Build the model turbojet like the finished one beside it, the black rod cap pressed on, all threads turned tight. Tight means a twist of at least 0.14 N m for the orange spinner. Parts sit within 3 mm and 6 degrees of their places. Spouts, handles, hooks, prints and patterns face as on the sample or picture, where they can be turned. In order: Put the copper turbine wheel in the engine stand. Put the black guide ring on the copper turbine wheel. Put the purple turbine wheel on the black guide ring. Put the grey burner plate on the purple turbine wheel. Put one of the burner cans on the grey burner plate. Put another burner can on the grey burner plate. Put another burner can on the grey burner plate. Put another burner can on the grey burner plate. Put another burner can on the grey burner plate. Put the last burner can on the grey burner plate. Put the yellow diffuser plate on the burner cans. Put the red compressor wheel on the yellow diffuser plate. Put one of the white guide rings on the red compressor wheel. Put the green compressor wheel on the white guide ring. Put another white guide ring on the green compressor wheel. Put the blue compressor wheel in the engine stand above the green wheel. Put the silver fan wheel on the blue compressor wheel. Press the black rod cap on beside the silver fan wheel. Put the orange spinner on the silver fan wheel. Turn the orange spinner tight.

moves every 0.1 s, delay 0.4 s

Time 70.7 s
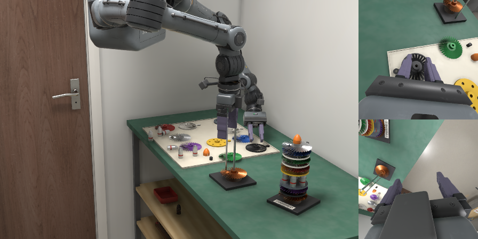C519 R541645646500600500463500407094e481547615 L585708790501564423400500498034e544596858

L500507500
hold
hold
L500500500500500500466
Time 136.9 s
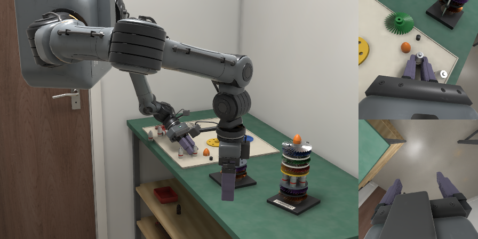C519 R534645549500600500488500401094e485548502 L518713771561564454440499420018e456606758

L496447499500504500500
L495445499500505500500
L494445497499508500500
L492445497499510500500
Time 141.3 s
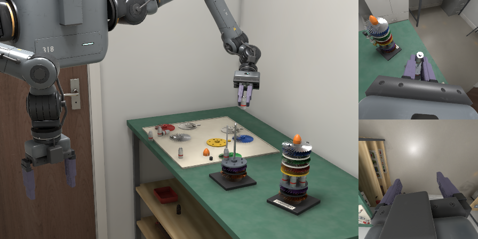C519 R427645545500600500422500437094e360548546 L561645721484564425402500521018e523537761

L492543501500514500500
L492544501501515499500
L495534501501511499500
L497521501501506500500
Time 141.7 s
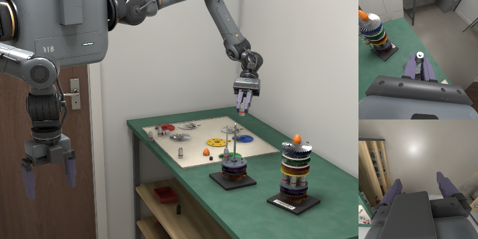C519 R427645545500600500422500437094e359548546 L560654721476564427405500531018e525542760

L498516502501505500500
L498516501500505500500
L498517502500504500500
L497516501500504500500
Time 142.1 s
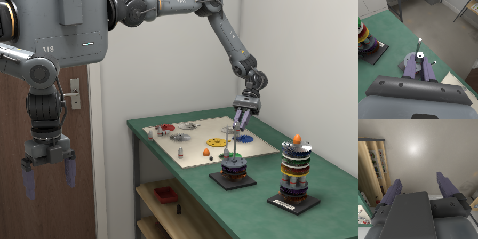C519 R427645545500600500422500437094e359548546 L557670721463564432412500548018e528558759

L497515500
L498514499501502500500
L499515501501502500500
L500515500500502500500
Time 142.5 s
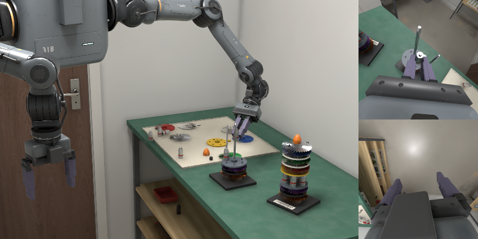C519 R427645545500600500422500437094e360548546 L556677722459564435415500553018e527567759

L499516500500502500500
L499516500
L500514500
L500508500
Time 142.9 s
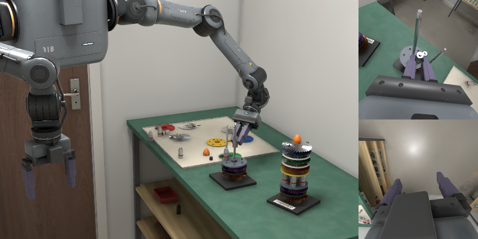C519 R427645545500600500422500437094e359548546 L556684722457564436417500556018e528575756

hold
hold
hold
L500501500
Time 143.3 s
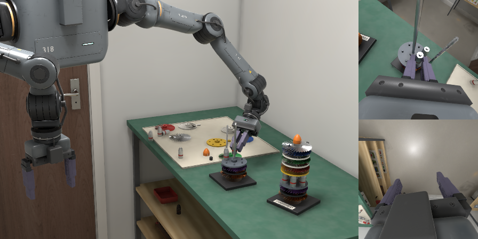C519 R427645545500600500422500437094e359548546 L555690722456564437418500558018e529582752

L499503500
L499504500
L500505501e500500500
L500504501
L500503500
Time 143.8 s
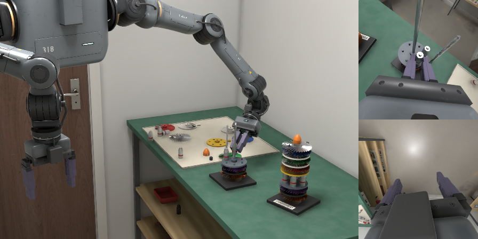C519 R427645545500600500422500437094e359548546 L555691722456564437418500557018e529582752

L500504500
L500505500
L500505500
hold
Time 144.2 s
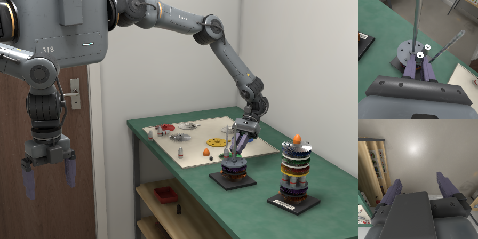C519 R427645545500600500422500437094e359548546 L555692722456564437418500558018e529583751

hold
hold
L500500500500500500510
L500500500500500500507
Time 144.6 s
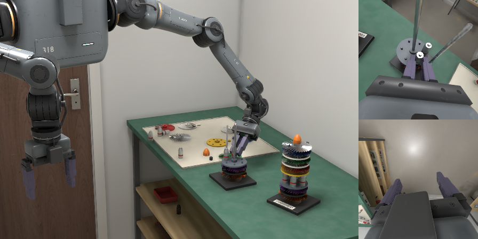C519 R427645545500600500422500437094e359548546 L555694722456564437418500557018e529585750

hold
hold
L502498502
L505493507
L509486513
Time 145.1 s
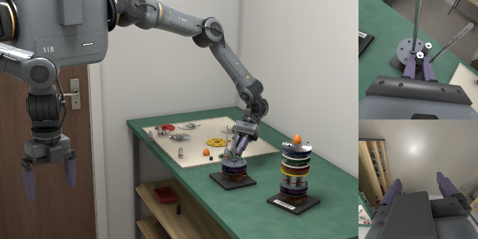C519 R427645545500600500422500437094e359548546 L555694722456564437418500557026e529585750

L512480519
L507481523500500500509
L493489524
L476499524
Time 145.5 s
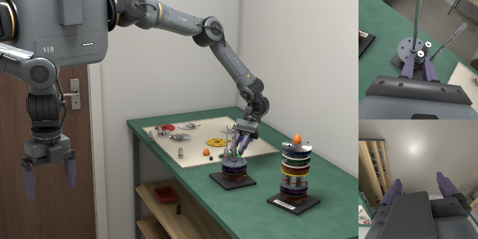C519 R427645545500600500422500437094e359548546 L557692724456564437418500557025e529584751

L465506525500501500500
L459508526e490492516
L456509527500501500500e491501511
L452510529
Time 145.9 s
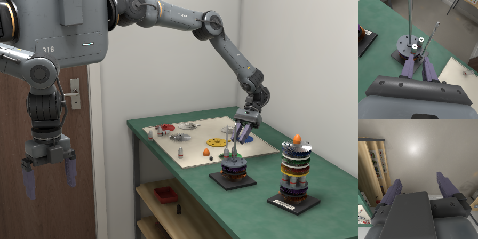C519 R427645545500600500422500437094e359548546 L556686734456564437418500557025e528580754

L451511528
L454510527
L455510527500501500500
L456511527
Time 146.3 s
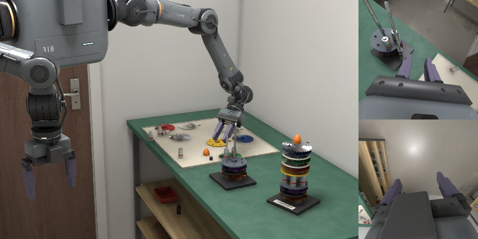C519 R427645545500600500422500437094e359547546 L539690745455564438419500559034e524577761

L458511525500501500500
L464512522
L478513514
L490512506
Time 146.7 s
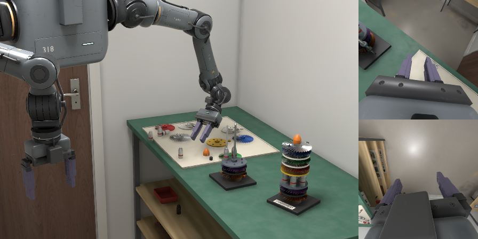C519 R427645545500600500422500437094e359548546 L518694757455564438419500559034e519580765

L497507501
L500502500
hold
hold
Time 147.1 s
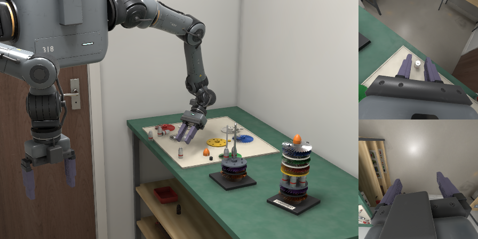C519 R427645545500600500422500437094e359548546 L505700765454564439420500560034e512586769

L500507500
L501514500
L500520500
L501523501500501500500
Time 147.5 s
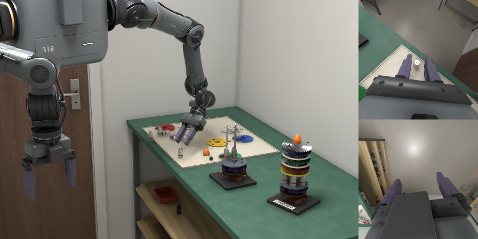C519 R427645545500600500422500437094e359548546 L505701765454564439420500560034e511588769

L500521500
L500516500
L501509501
hold
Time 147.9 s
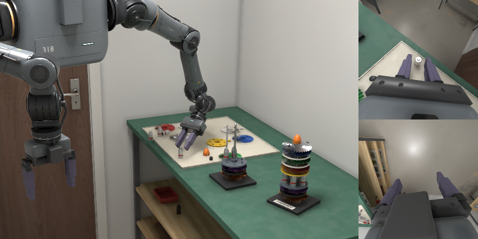C519 R427645545500600500422500437094e359548546 L505708766454564439420500560034e508594769

L501500500
L500500500500500500466
hold
hold
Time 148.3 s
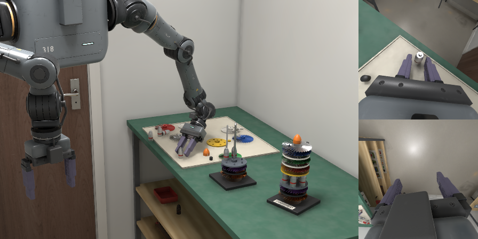C519 R427645545500600500422500437094e360548546 L505713766454564439420500560034e502603767

hold
hold
hold
L500498500
L502493499
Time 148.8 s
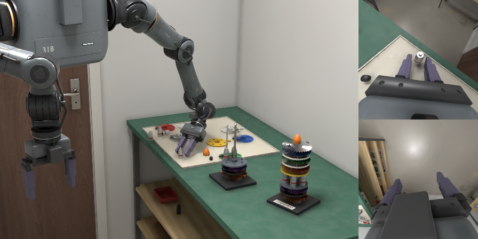C519 R427645545500600500422500437094e359548546 L505713766454564439420500560034e502603767

L506487498500501500500
L519485492500504500500
L531485486500506500500
L540485481500507500500
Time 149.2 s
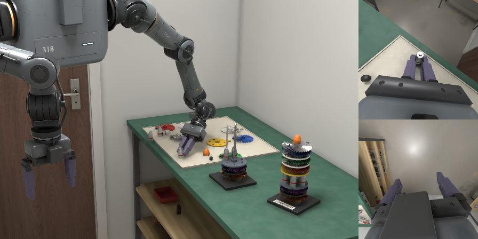C519 R427645545500600500422500437094e359548546 L505713766454564439420500560018e502603767

L543485481500508500500
L545485480500508500500
L545485479500508500500
L545484479500508500500
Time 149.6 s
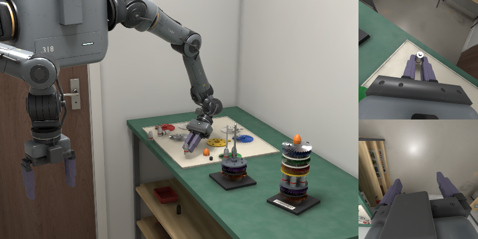C519 R427645545500600500422500437094e359548546 L513707762451564441424500564018e510596765

L544484478500509500500
L542485475500509500500
L540485472500509500500e510514471
L536484468500509500500e510513469
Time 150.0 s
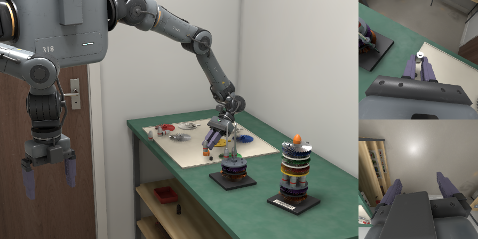C519 R427645545500600500422500437094e360548546 L532700754444564448432500573018e519594757

L531484464499509500500e509512467
L521486458499508500500
L512488455500508500500
L506493462500507500500
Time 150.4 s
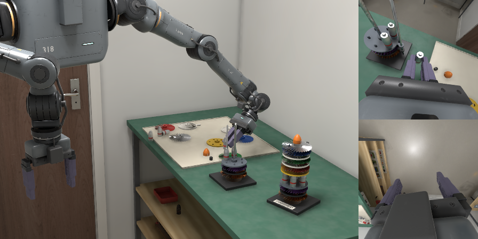C519 R427645545500600500422500437094e360548546 L551693743437564456443500582018e524599746

L502500471500504500500
L500508484500502501500
L500513494
L499510499
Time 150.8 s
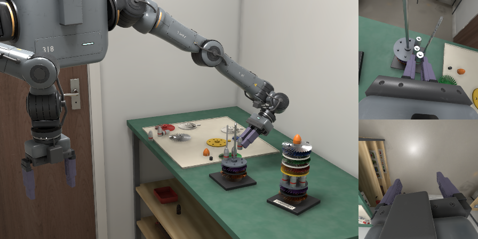C519 R427645545500600500422500437094e360548546 L562687725432564465454500589018e529601734

L500504500500500499500
hold
hold
hold
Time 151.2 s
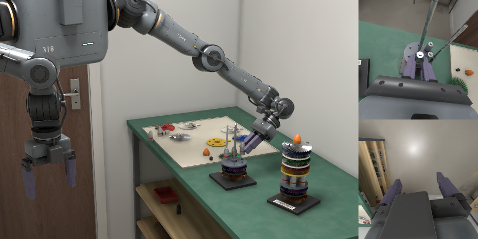C519 R427645545500600500422500437094e360548546 L562689717430564468458500591018e528605727

L500502501
L500503501e501499499
L499504500e502498499
L500504500e501500498
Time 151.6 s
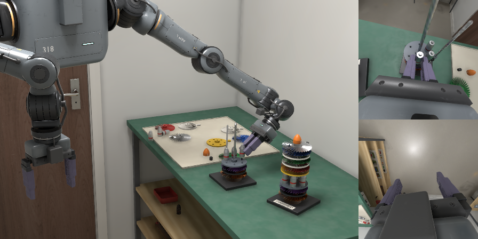C519 R427645545500600500422500437094e360548546 L562690717431564468458500591018e528605726

L500505500e500502497
L500505500e500502496
L500504500e499504495
L500504500e498505493
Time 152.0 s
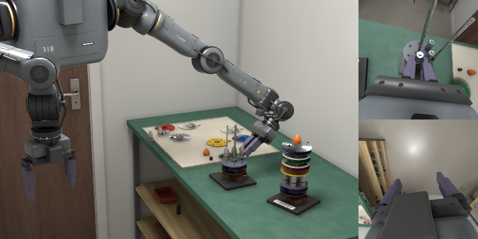C519 R427645545500600500422500437094e359547546 L562691717431564467458500591018e528605726

L500503500
hold
hold
hold
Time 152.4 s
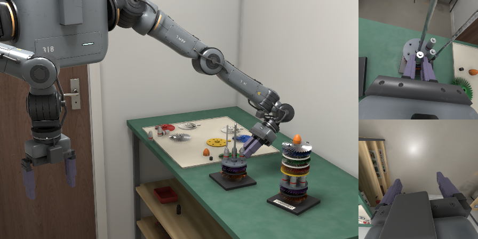C519 R427645545500600500422500437094e359548546 L562693717431564467458500591018e528606724

L500500500500500500510
L500500500500500500506
hold
hold
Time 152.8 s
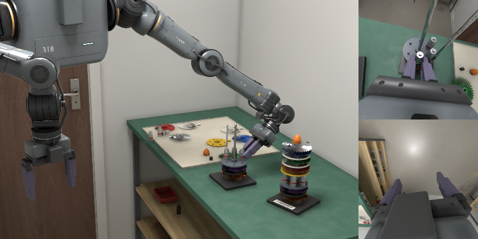C519 R427645545500600500422500437094e359548546 L562694717431564468458500591018e528607723

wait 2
L501499501
L504493502e506491503
L508486503e510483507
L512475506e510480513
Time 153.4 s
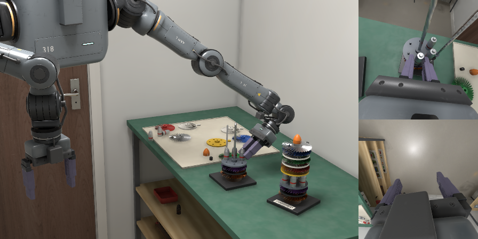C519 R427645545500600500422500437094e359548546 L562694717431564468458500591024e528607723

L513468508500498500510e510476517
L508472509500494500500e510472522
L501482507500490500500e507472525
L493493507500486501500e503474527
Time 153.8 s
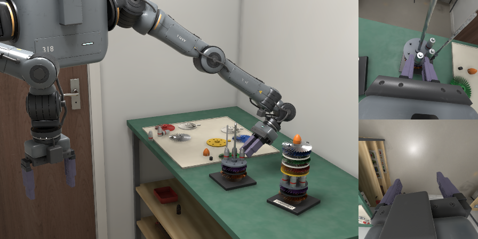C519 R427645545500600500422500437094e359547546 L564691718431564468458500591024e530603724

L490499508500483501500
L488501508500482500500
L488501508499482500500
L489501509499482500500
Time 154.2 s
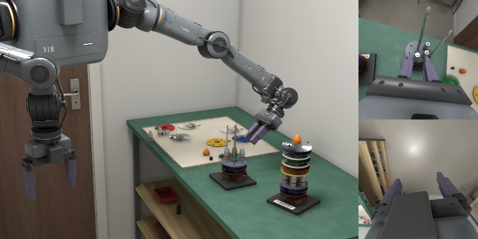C519 R427645545500600500422500437094e359548546 L567680721434565462451500587035e534592734

L489502509500482500500
L489502509500482500500
L489501509500482500500
L489501510500482500500
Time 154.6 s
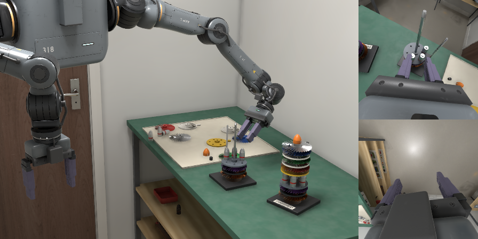C519 R427645545500600500422500437094e359548546 L563680725446564446429500571034e532582746

L490501509500483500500
L490501509500482500500
L490501509500482500500
L489501511500482500500
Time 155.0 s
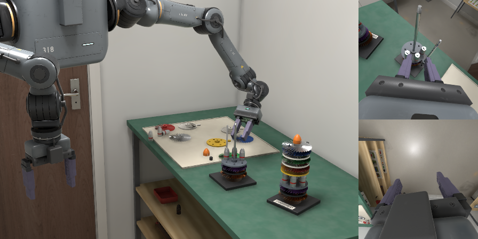C519 R427645545500600500422500437094e359548546 L558681729462564433413500549034e528574756

L489501511500482500500
L489502510500482500500
L489502510500482500500
L490502511499483500500
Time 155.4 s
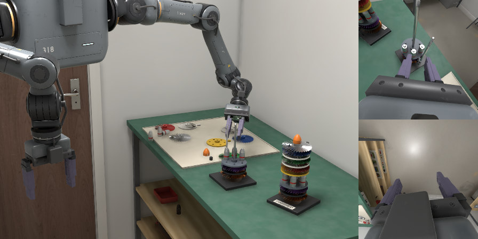C519 R427645545500600500422500437094e359548546 L553681733482564426403500523034e525572761

L490502512500483500500
L490502511500483500500
L491501511500484500500
L492501509500488500500
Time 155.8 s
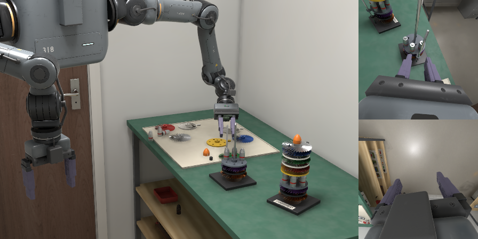C519 R427645545500600500422500437094e359548546 L548682737503564424400500495034e524570763

L495501505500492500500
L498500502500496500500
hold
hold
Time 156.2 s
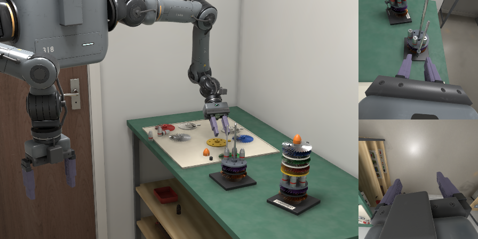C519 R427645545500600500422500437094e359548546 L544682742523564427405500470034e523570764

hold
B500500501
B498500508
B494500521
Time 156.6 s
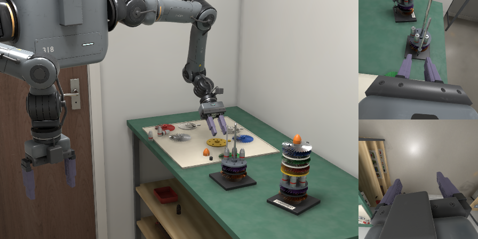C519 R427645545500600500422500437094e359548546 L543682744528564429407500463034e523570764

B489500535
B485500548
B482500558
B480499566
B478499570
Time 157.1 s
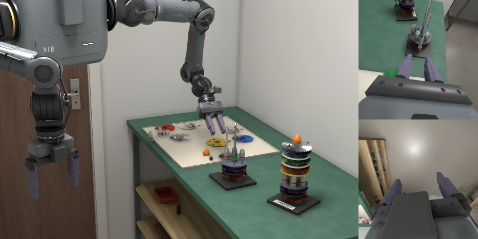C519 R430645547500600500424500435094e363548546 L540683748530564430408500460034e519570768

B478499572
B479499570
B480500564
B483500555
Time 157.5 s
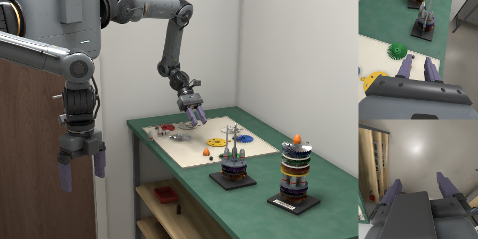C519 R447645559500600500437500423094e381548546 L521682776542564436416500445034e497570792

B486500545
B490500532
B495500518
hold
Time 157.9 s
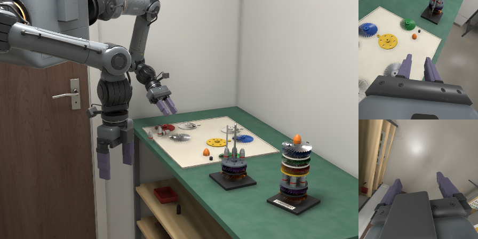C519 R465645577500600500454500411094e403548551 L491682805554564446430500429034e464570816

hold
hold
hold
L500501500500497500500
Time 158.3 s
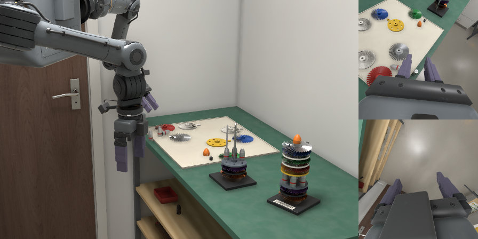C519 R472645588500600500464500407094e413548555 L473682817560564452438500422034e446570825

L500503500500493500500
L500505499500488500500
L500506499500484500500
L500507499500482500500
